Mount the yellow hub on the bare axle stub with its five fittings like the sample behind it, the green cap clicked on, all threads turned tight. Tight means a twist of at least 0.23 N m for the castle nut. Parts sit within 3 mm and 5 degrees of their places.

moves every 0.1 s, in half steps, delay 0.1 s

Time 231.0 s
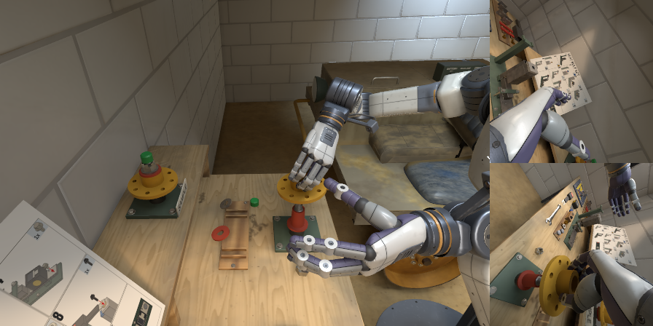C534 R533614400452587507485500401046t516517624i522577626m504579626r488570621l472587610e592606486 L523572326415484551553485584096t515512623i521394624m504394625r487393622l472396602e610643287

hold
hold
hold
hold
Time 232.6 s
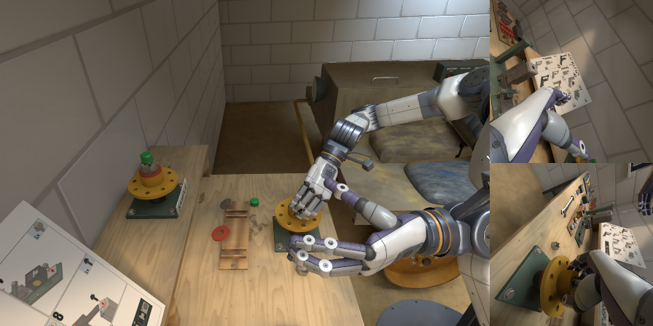C534 R534639401443582509485500401046t514517624i522577625m504579626r487571621l472587610e603618488 L523572326415485551553485584096t515512623i521394624m504394625r487393622l472396602e610643287

R504506498
hold
R503496500
hold
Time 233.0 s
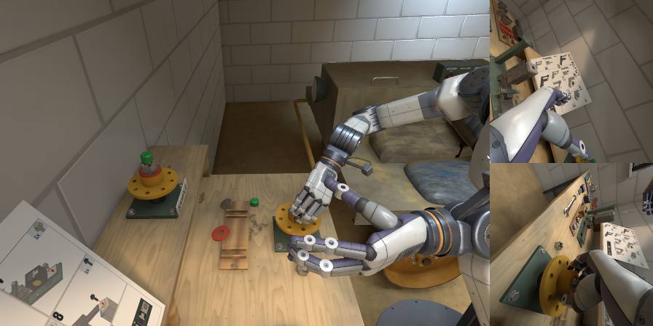C534 R534642400442581508485499401046t515516624i522577625m504579626r487570621l472587610e604619488 L523572326415484551553485584096t515512623i521394624m504394625r487393622l472396602e610643287

R500500500t501533491i498481496m500487496r500498500
Rt500512498i499493499m500496499r500499500
Rt500499500i500501500m500501500r500501500
R500498500t500497500i500503500m500503500r500504500l500503499
R500496500t500496500i500505500m500505500r500506500l500505498
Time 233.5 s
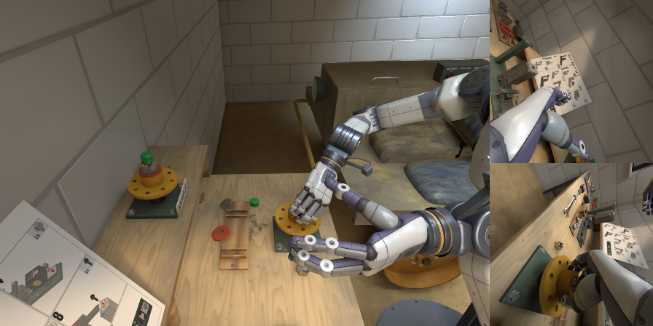C534 R534642400442581508485499401050t516514624i522579626m504580626r487570621l472587610e604619488 L523572326415484551553485584096t515512623i521394624m504394625r487393622l472396602e610643287

R500486500t499489499i500511499m500511499r500515500l500508497
R502472501t499492500i499508500m500506500
R502454501t500497500i499502500m500501500l500504499
R500438500m500497500r500503500l500498501
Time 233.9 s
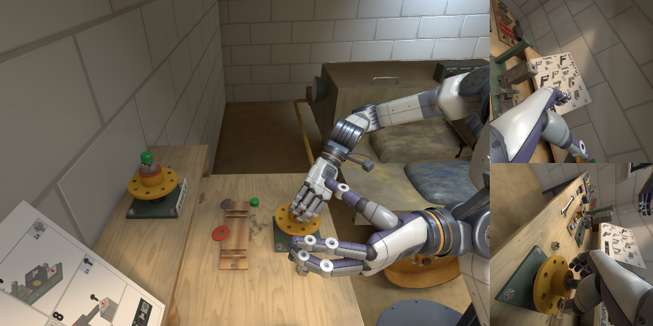C534 R534637401442581508485500401068t515505624i522588625m504589626r487584621l473594608e603618488 L523572326415484551553485584096t515512623i521394624m504394625r487393622l472396602e610643287

R500430500t500503500l500495502
R500428500l500494502
R501442498m500499500
R500460500
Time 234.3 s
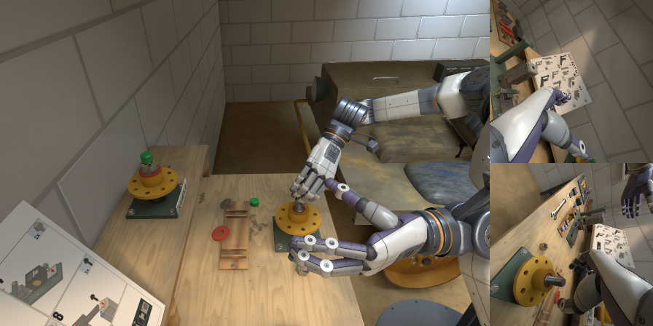C534 R534622401442581509485500401063t515508624i521586625m504586625r487586621l473588609e598612488 L523572326415484551553485584096t515512623i521394624m504394625r487393622l472396602e610643287

R500480500
hold
hold
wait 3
R497502500
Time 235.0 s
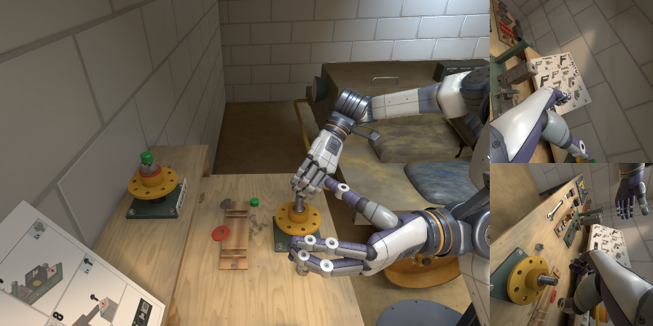C534 R534618400442581509485500401063t515508624i521586625m504585626r487586621l473587610e596610488 L523572326415484551553485584096t515512623i521394624m504394625r487393622l472396602e610643287

hold
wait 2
Ri499501500m500499500
Rt500495501i498506501m500488496r500493499
Rt500488500i496513500m500470481r501477491l502482500
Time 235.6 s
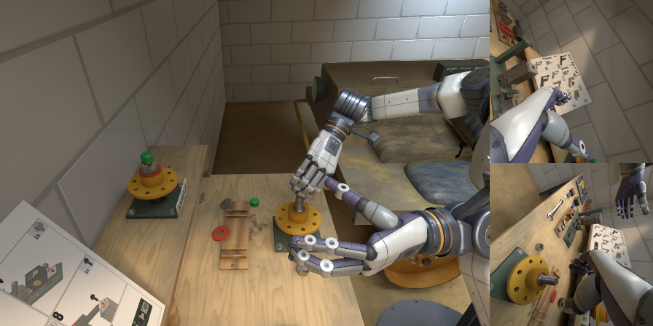C534 R533618400442581509485500401062t515508624i521586625m504585626r487586621l473587610e596610488 L523572326415484551553485584096t515512623i521394624m504394625r487393622l472396602e610643287

Rt500483499i495516499m501464463r502459469l506457485
Rt500485498i496513498m502473460r502462455l506453462
Rm502487472r502480457l504473452
Rm501496488
